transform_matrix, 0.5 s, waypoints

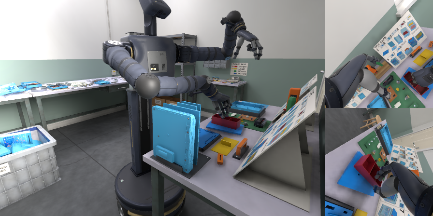R 422 217 82, 46 11 -88, -23 97 0, 20, tips 16 29 124, 24 65 125, 6 64 125, -10 40 66, -22 39 60. L 433 328 378, 0 0 -100, -100 0 0, 96, tips 15 12 123, 23 -106 124, 6 -106 125, -10 -40 66, -22 -39 59. Base. Camera 914 -519 381, -79 54 -30, 57 82 -1
right matrix: -0.857 -0.234 0.460 0.422 -0.207 0.972 0.109 0.217 -0.473 -0.002 -0.881 0.082; gripper: 0.020; thumb: 0.016 0.029 0.124; index: 0.024 0.065 0.125; middle: 0.006 0.064 0.125; ring: -0.010 0.040 0.066; little: -0.022 0.039 0.060
left matrix: 0.001 -1.000 0.000 0.433 -1.000 -0.001 0.000 0.328 0.000 0.000 -1.000 0.378; gripper: 0.096; thumb: 0.015 0.012 0.123; index: 0.023 -0.106 0.124; middle: 0.006 -0.106 0.125; ring: -0.010 -0.040 0.066; little: -0.022 -0.039 0.059
base: 0.000 0.000 0.000

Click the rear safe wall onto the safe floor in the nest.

right matrix: -0.857 -0.234 0.460 0.429 -0.207 0.972 0.109 0.186 -0.473 -0.001 -0.881 0.092; gripper: 0.003; thumb: 0.016 0.038 0.122; index: 0.023 0.059 0.124; middle: 0.006 0.059 0.123; ring: -0.010 0.041 0.065; little: -0.021 0.039 0.059
left matrix: -0.221 -0.975 -0.001 0.423 -0.975 0.221 0.001 0.314 -0.001 0.001 -1.000 0.325; gripper: 0.061; thumb: 0.015 -0.010 0.124; index: 0.024 -0.081 0.125; middle: 0.006 -0.085 0.125; ring: -0.010 -0.040 0.067
